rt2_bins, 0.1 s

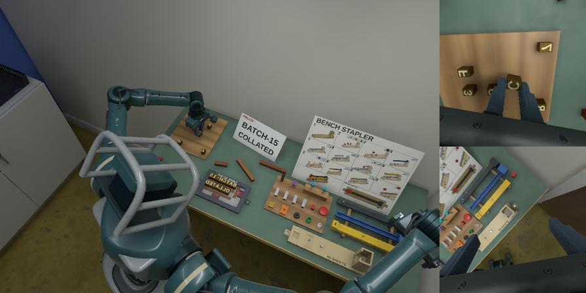R 530 -517 384, 29 -5 -96, -20 -98 0, 110. L 478 353 77, 1 0 -100, -99 -17 -1, 21. Base. Camera -37 -395 1203, 38 45 -81, 76 -65 1

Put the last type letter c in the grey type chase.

0 128 128 128 128 128 128 0 124 109 128 130 128 86 255 128 128 128
